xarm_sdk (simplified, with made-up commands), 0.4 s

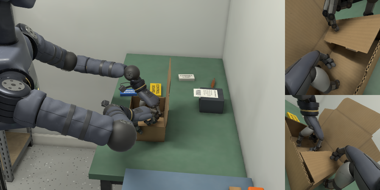R 537 75 874, 39 17 -91, 82 38 42, 61, tips 14 8 124, 24 82 125, 6 87 125, -10 41 66, -22 39 59. L 576 211 817, 1 1 -100, -72 70 0, 39, tips 13 -20 124, 23 -72 125, 6 -74 125, -10 -41 65, -21 -39 59. Base. Camera 240 -1197 1785, 18 84 -50, 98 -20 2
right.set_servo_cartesian([537.2, 75.3, 874.1, 154.9, 0.6, 114.9])
right.set_gripper_position(543)
right.move_thumb(14.5, 7.9, 124.4)
right.move_index(23.8, 81.9, 125.2)
right.move_middle(6.3, 86.6, 124.9)
right.move_ring(-9.6, 40.5, 66.1)
right.move_little(-21.6, 39.1, 59.4)
left.set_servo_cartesian([575.8, 210.8, 817.1, 179.7, 0.9, -134.0])
left.set_gripper_position(341)
left.move_thumb(13.5, -19.9, 124.0)
left.move_index(23.1, -72.3, 124.7)
left.move_middle(5.8, -74.5, 124.9)
left.move_ring(-9.7, -40.7, 65.2)
left.move_little(-21.4, -39.1, 58.9)
base.move(0.0, 0.0, 0.0)

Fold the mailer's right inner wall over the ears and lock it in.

right.set_servo_cartesian([535.2, 82.0, 860.2, 159.6, 5.4, 129.5])
right.set_gripper_position(508)
right.move_thumb(14.9, 8.1, 124.5)
right.move_index(24.0, 74.1, 125.2)
right.move_middle(6.1, 86.5, 125.0)
right.move_ring(-9.7, 40.8, 66.2)
right.move_little(-21.4, 39.1, 59.4)
left.set_servo_cartesian([572.2, 211.7, 798.9, 179.3, 0.4, -134.3])
left.set_gripper_position(351)
left.move_thumb(15.0, -19.4, 124.8)
left.move_index(23.9, -74.0, 125.5)
left.move_middle(5.8, -74.8, 125.0)
left.move_ring(-9.7, -40.8, 64.9)
left.move_little(-21.2, -39.2, 59.0)
